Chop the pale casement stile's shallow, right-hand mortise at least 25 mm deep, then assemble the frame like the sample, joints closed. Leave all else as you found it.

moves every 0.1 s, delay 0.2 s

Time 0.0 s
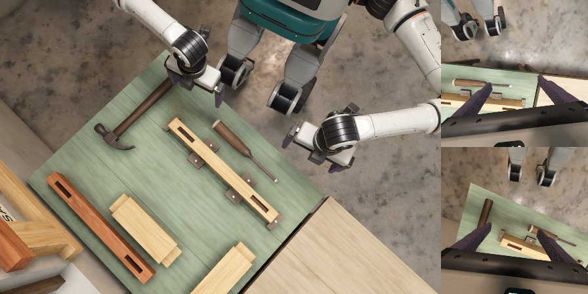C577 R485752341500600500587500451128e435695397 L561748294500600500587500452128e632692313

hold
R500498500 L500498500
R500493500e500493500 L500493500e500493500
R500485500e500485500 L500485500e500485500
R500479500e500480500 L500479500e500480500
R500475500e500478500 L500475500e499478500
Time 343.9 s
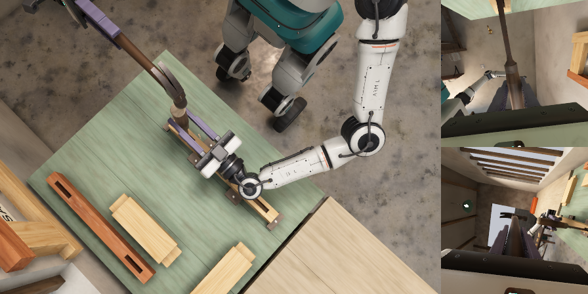C577 R448675346571481432511598484034e423686464 L472730319428485568431499427034e587718302

R496518501503499502500e500500500 L500506500
R486597502519500520500e500497503 L500506500
R480636506527500529500e500499501
R488578505515500514500e501504500
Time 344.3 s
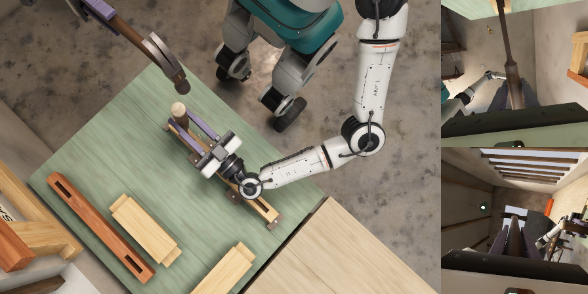C577 R447681346572490431504599490034e423684464 L472730319428485568431499427034e586718302

R500499500501501498500e501501503
R501452495501501497500e497483502
R498430494503500497500e495475499
R499442497e497483499
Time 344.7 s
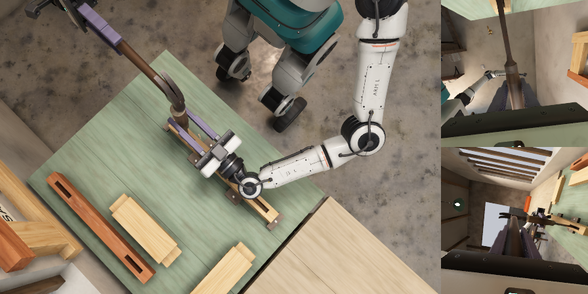C577 R445694347572498431500600497034e423687464 L472730320428485568431499427034e586717302

R500478500499500498500e499495499
Re500502499
hold
hold
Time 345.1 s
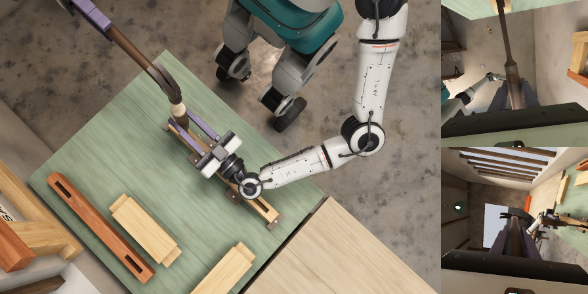C577 R444676346572501431500600500034e422679463 L472730319428484568431500427034e586718302

hold
hold
R501496499
R501495499
hold
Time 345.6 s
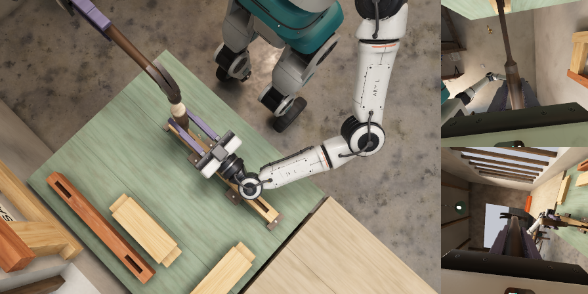C577 R444676346572500431500600500034e422679463 L472730319428484568431499427034e586718302

hold
R511465498483500485500
R519440498471500475500
R512469501
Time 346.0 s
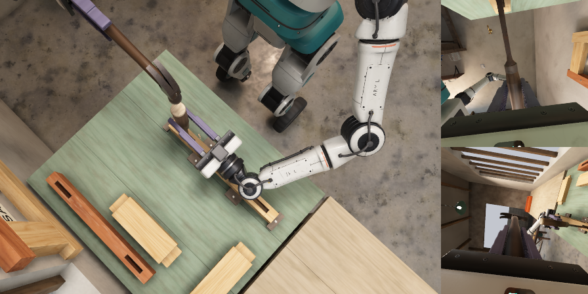C577 R445675346572500431500600500034e422679463 L472730319428484568431499427034e586718302

R499525502502500502500
R487595503520500521500 L500507500
R480635506527500529500
R488578505514500514500
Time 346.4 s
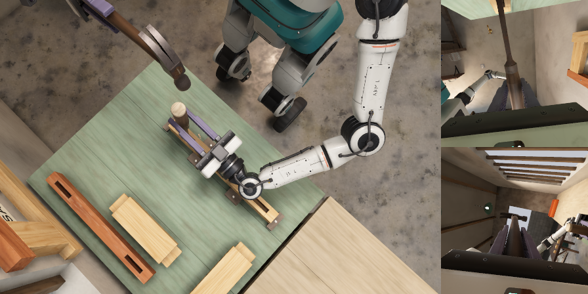C577 R448672346571481432511598484034e423685464 L472730319428484568431499427034e586718302

R501500500500501497500 L501506500
R507465496497501494500
R509446496493500491500e498488503
R511414496484500484500e498491500
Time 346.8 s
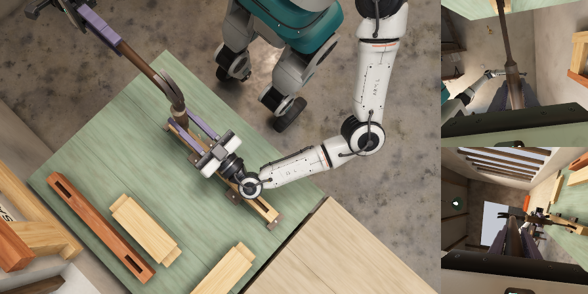C577 R445694347572497431500600496034e423688464 L472730319428484568431499427034e586718302

R511407497480500480500e499502494
R505450499488500489500e500505496
R497518501503500503500e501501502
R486597502520500520500e501498505
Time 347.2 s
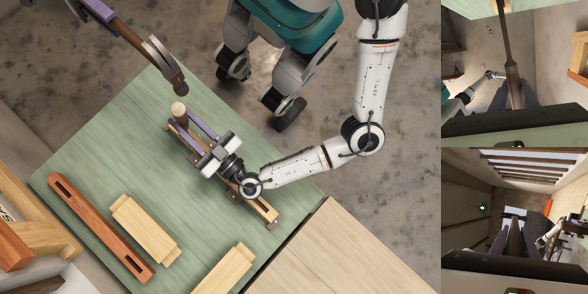C577 R449664346569470434519595477034e423686463 L472730319428484568431499427034e586718302

R480636506527500528500e500498501
R489578505514500514500e500502499
R500497500500501498500e500500501
R502451495502501497500e497484502
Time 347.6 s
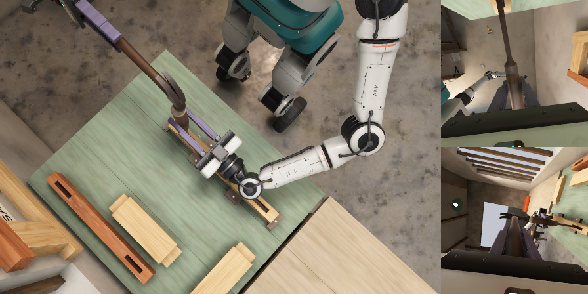C577 R445695347572504431494600499036e422684463 L472730319428485568431499427034e586718302

R499428493503500497500e495476498
R499442496499500497500e497483498
R499479500e499496498
Re500502499
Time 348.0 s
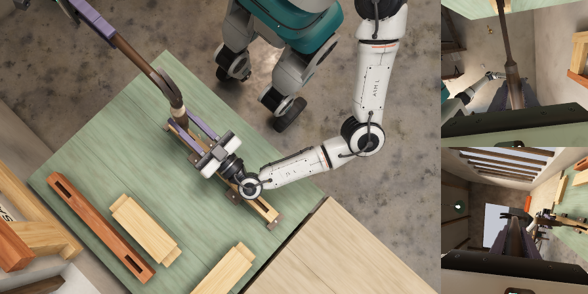C577 R444680346572499431500600499034e422681463 L472730319428484568431500427034e586718302

R499495500497500497500 L500505500
R503490499495500495500e500506498
R513464498482500485500e502517498
R520443498472500476500e504528496
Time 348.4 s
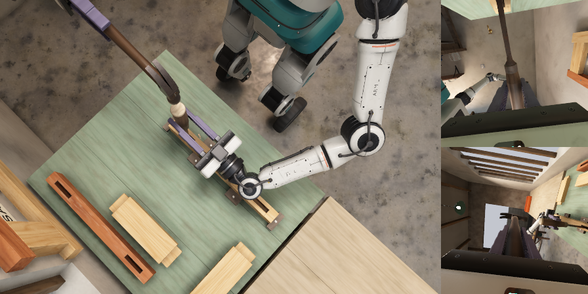C577 R444676346572501431500600500034e421679463 L472730319428484568431499427034e586718302

R511471501e503520496
R499524502502499502500e501504501
R487596503520500521500e500495505 L500506500
R480635506527501529500e500497503
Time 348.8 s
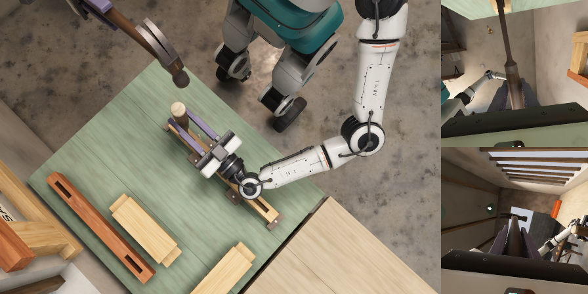C577 R450661345568468435521595475034e423687462 L472730319428484568431499427034e586718302

R488578505515501514500e501502502
R501500500500501497500e501503502
R507466496497500494500e500495504
R509446496493500492500e499495501
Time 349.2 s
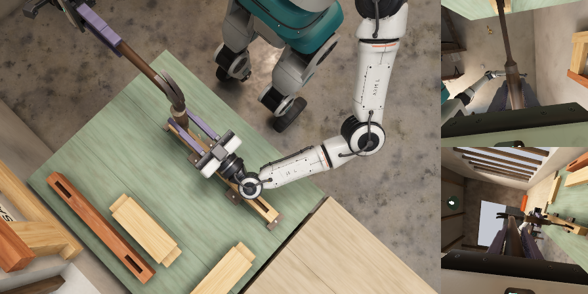C577 R444697347572501431496600497039e423686463 L472730320428485568431499427034e586718302

R511414496485500486500e500499500
R511407497481500481500e500505494 L501505500
R505451499489499488500e500505495
R497518501503499502500e500501500
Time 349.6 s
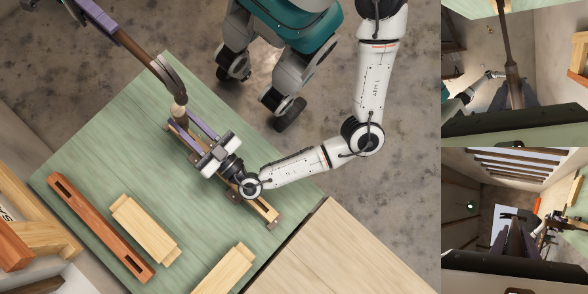C577 R448674346571483432510598485034e423686464 L472730319428484568431499427034e586718302

R487597502520500520500
R480636506527501529500 L500506500
R488578505514501514500
R500500500501501498500
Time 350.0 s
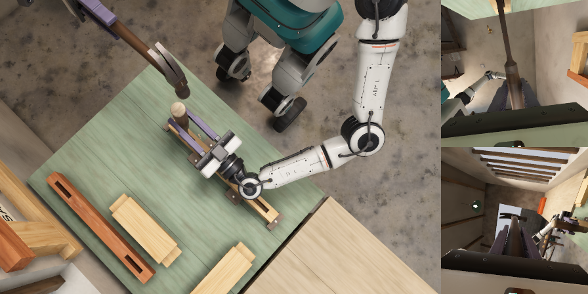C577 R446690346572502431496600499034e422685463 L472730319428484568431499427034e586718302

R501452495502501497500
R499429494503500497500
R499442497
R500479499
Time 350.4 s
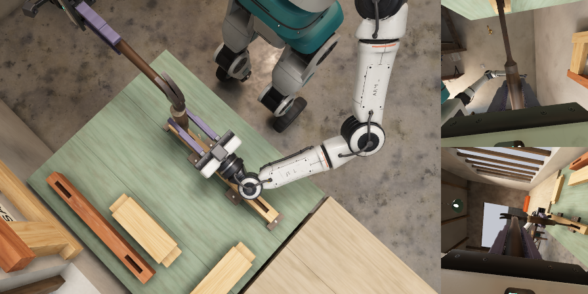C577 R445689346572500431499600499034e423685463 L472730319428485568431500427034e586718302

hold
R499495500496500496500
R500496500
L501505500
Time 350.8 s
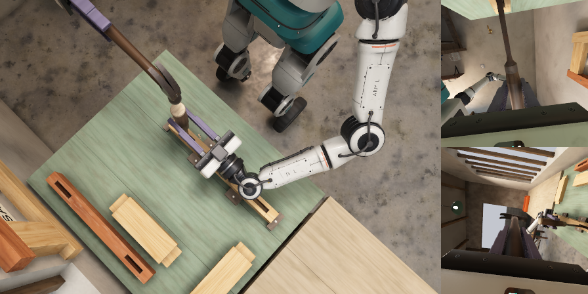C577 R444676345572503431498600502034e421680462 L472730319428485568431500427034e586718302

R500498499497500497500
hold
R501497500
hold
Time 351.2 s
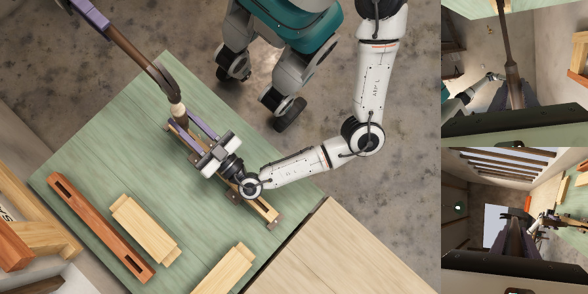C577 R444675345572501431499600501034e422681463 L472730319428484568431499427034e586718302

R502492500495500495500
R511465498482500484500e501509498
R518444497472500476500e503521495
R510472499483500485500e503520496
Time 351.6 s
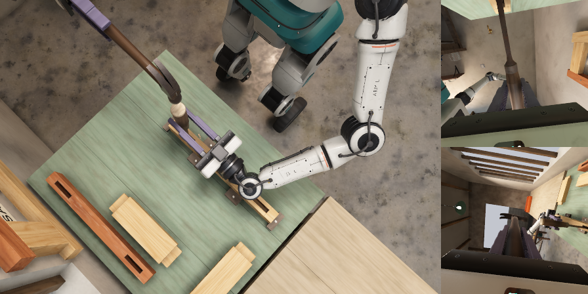C577 R445674345572499431501600499034e422681463 L472730319428484568431499427034e586718302

R498525502502499502500e502506503
R487596504520500521500e500494506
R482634507527501528500e500496503
R489577505515500514500e501502501
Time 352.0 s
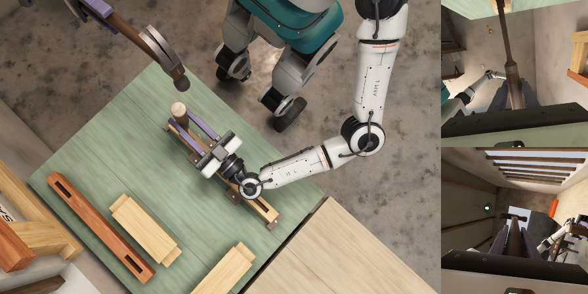C577 R449667345570475433516597480034e422686462 L472730319428484568431499427034e586718302

R501500500500500498500e501503501 L501506500
R507466497497500495500e500496504
R509446496492500491500e499495502
R510414495483500484500e499498498
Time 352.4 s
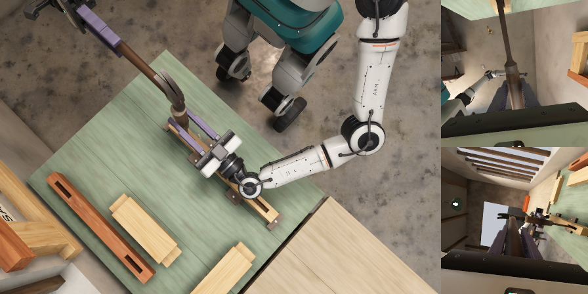C577 R444695347572498431499600496034e423687463 L472730320428485568431499427034e586717302

R510407496480500480500e500505494
R505451499489500489500e500505495 L500505500
R497519502503499502500e501502502
R487597503520500519500e500497504
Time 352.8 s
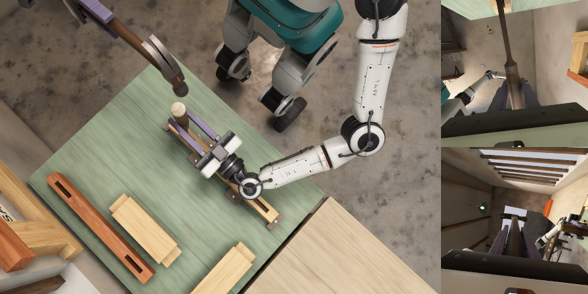C577 R449664345569471434518595477034e422686462 L472730319428484568431499427034e586718302

R482636506527500528500e500497502
R489578505515500515500e500502499
R500498500501501499500e501501503
R502452495502501497500e497484502
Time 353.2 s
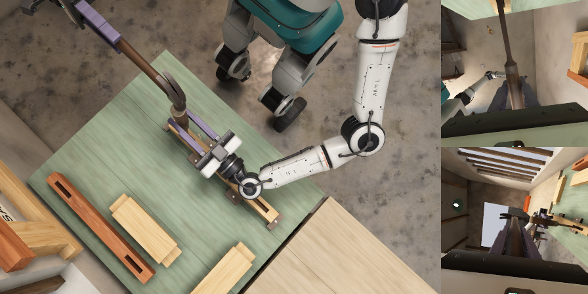C577 R445694346573503431495600499035e422685463 L472730319428485568431500427035e586718302

R499429494502500497500e495475499
R498442497e496482496
R500478500499500498500e499495499
Re500501500
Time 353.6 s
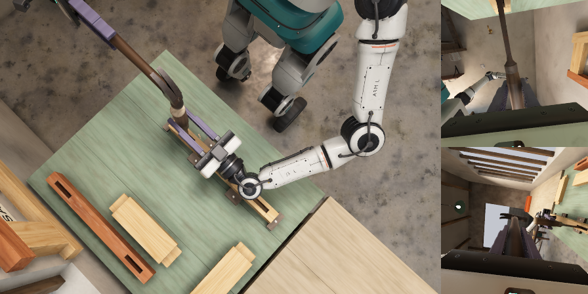C577 R444680345572499431501600499034e422681462 L472730319428484568431500427034e586718302

Re500503499
Re500504498
Re500504498
Re500504498
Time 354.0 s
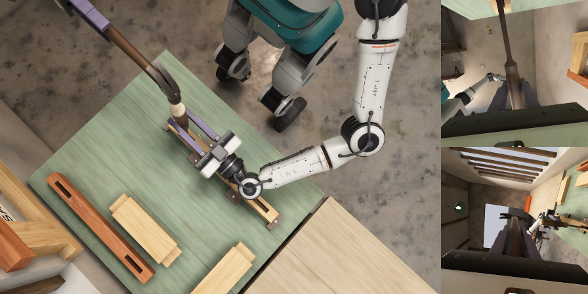C577 R444675345572501431500600500034e421679463 L472730319428485568431500427034e586718302

Re500503499
Re500503499
R501492499495500495500e501507500
R510465499482500485500e503519500
R517444499472500476500e504528495
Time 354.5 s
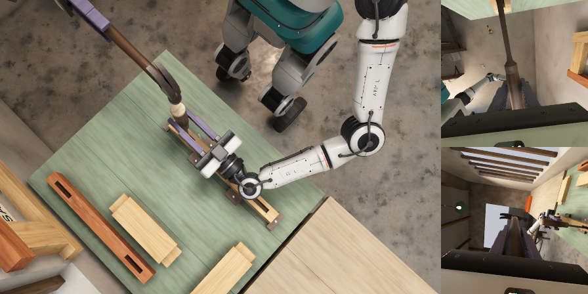C577 R444675345572500431500600500034e421679462 L472730319428485568431500427034e586718302

R510472501e504521498
R498525502502500502500e502506503
R488596503520500521500e500495506 L500506500
R483634506527500528500e500496503
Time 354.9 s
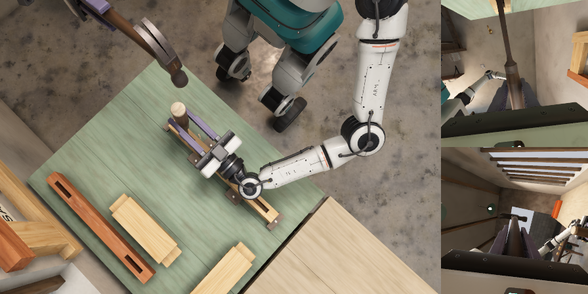C577 R449662345568467435522594475034e423687461 L472730319428484568431499427034e586718302

R489577505515500514500e501502501
R500501500500501498500e501502503 L501505500
R506466497497501495500e500495505
R509445496493500492500e499494502 L501506499
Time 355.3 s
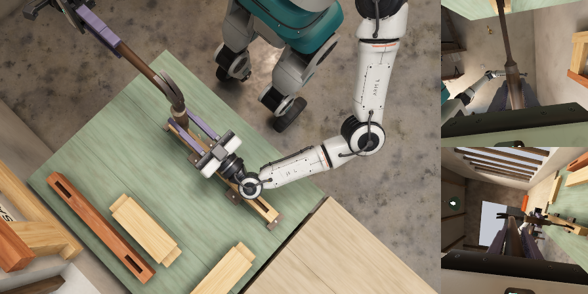C577 R444696347573498431498600496036e423687463 L472730320428485568431499427034e586718302

R510413496485500486500e499499497
R510408497481500481500 L501505500
R504451499489499488500
R497518501503499502500 L500506500
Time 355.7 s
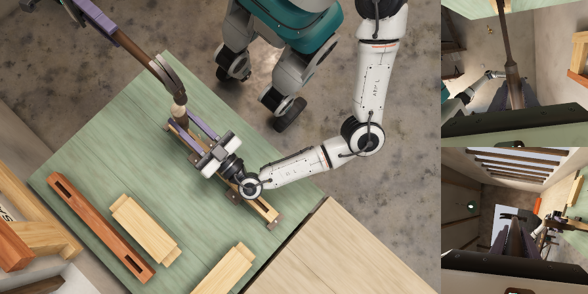C577 R448669345570477432514597481034e423687462 L472730319428484568431499427034e586718302

R488596502519500520500 L500506500
R482636506527501528500
R489579505515501514500
R500499500501501499500e499495501
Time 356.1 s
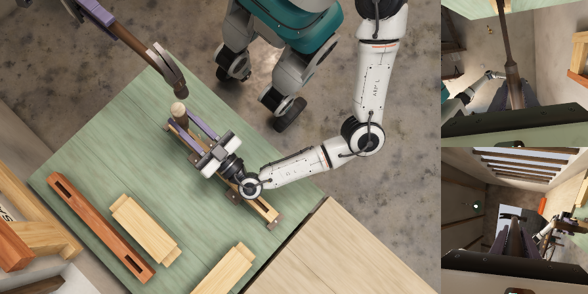C577 R445690346572501431497600498034e423686463 L472730319428484568431499427034e587718302

R501451495502500497500
R499430494503500497500
R499442496
R500478499
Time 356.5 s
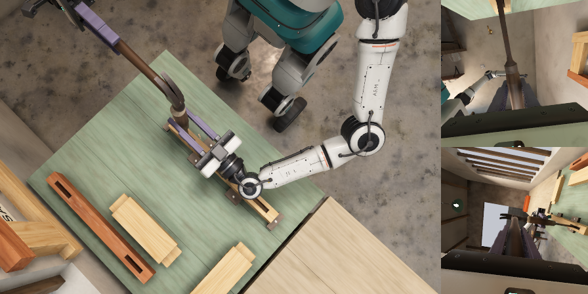C577 R444690346572500431499600499034e422685463 L472730319428485568431500427034e586718302

L500505500
R499496500496500496500
hold
hold
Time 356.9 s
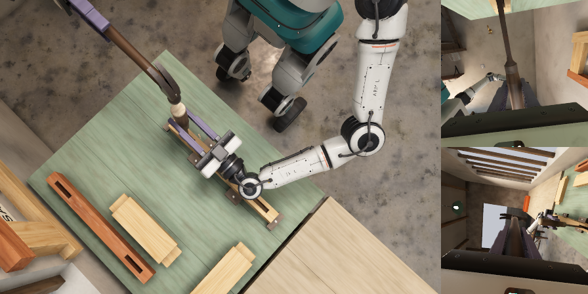C577 R444676345572503431498600502034e421680462 L472730319428484568431499427034e587718302

R512465498482500484500
R519441497470500474500
R510469500
R498525502502500502500
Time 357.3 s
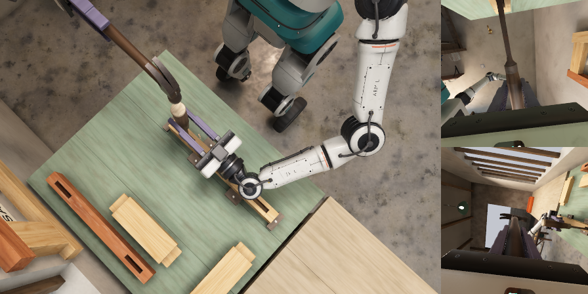C577 R446670345572489431507599491034e422683462 L472730319428484568431500427034e587718302

R489595504520500520500
R483635507527500528500e499491504
R490578505514500514500e499494501 L500506500
R500501500500501498500e501499504
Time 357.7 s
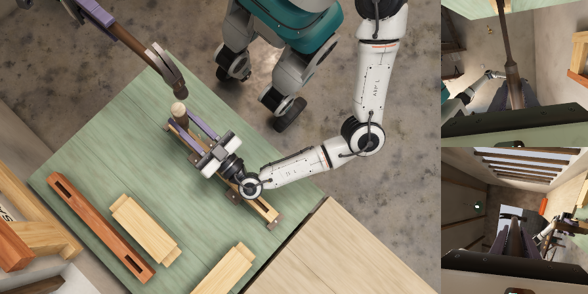C577 R446681345572490431505599490034e423687463 L472730319428484568431499427034e586718302

R506466496497501495500e500496504
R508445495493500492500e500495504
R510414496486500486500e499498498 L501505500
R510407497482500481500e500505494
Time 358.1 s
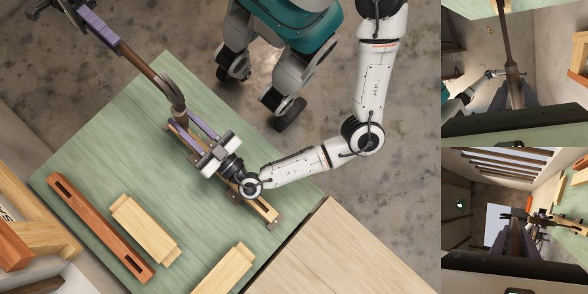C577 R446689346572492431503600492034e423687463 L472730319428484568431500427034e586718302

R505451499489500489500e500505495
R497518501502499502500e500501499
R487597502519500520500e500496504
R483636506527501528500e500498503 L500506500
